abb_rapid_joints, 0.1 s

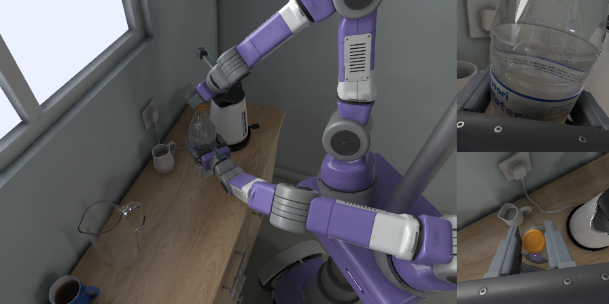R joints 49 -7 12 130 104 -27 85, 307 -507 324, 28 -54 -79, -89 -45 0, 33. L joints -39 103 27 60 129 34 -8, 305 -515 144, 9 -99 -10, -100 -9 0, 90. Torso joints 295. Camera 548 234 951, -28 -61 -74, -91 42 0
T_ROB_R: MoveAbsJ [48.9,-7.1,11.9,129.6,103.7,-27.1,85.4], vmax, fine, tool0;
T_ROB_R: g_MoveTo 32.9;
T_ROB_L: MoveAbsJ [-39.0,103.1,26.9,60.5,128.8,34.5,-7.9], vmax, fine, tool0;
T_ROB_L: g_MoveTo 90.0;
Set_torso [294.9];

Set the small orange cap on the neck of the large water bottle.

T_ROB_R: MoveAbsJ [49.0,-6.9,11.9,129.5,103.4,-27.1,85.5], vmax, fine, tool0;
T_ROB_R: g_MoveTo 48.3;
T_ROB_L: MoveAbsJ [-39.1,103.1,26.9,60.6,129.0,34.5,-8.1], vmax, fine, tool0;
T_ROB_L: g_MoveTo 80.0;
